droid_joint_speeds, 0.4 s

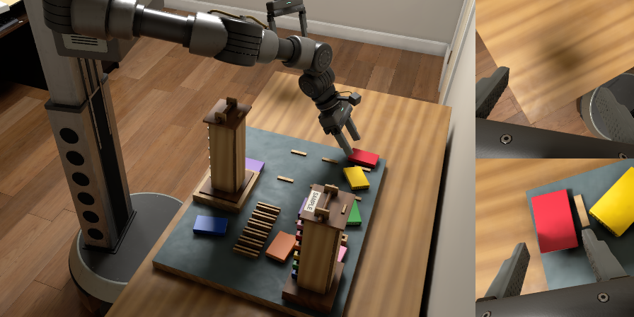R joints 81 -3 -116 48 -52 -23 -22, 734 -86 890, 56 -13 -82, -25 -97 -1, 60. L joints 103 55 -118 118 -47 -6 -82, 509 284 1004, 27 -32 -91, -78 -63 0, 98. Torso joints 816. Base. Camera 653 -1228 1756, -16 75 -64, 98 21 0

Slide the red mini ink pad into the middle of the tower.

[0.00, -0.02, -0.01, -0.03, -0.01, 0.01, -0.01, 0.45, 0.00, 0.00, 0.00, 0.00, 0.00, 0.00, 0.00, 0.11, 0.000, 0.000, 0.000, 0.000]
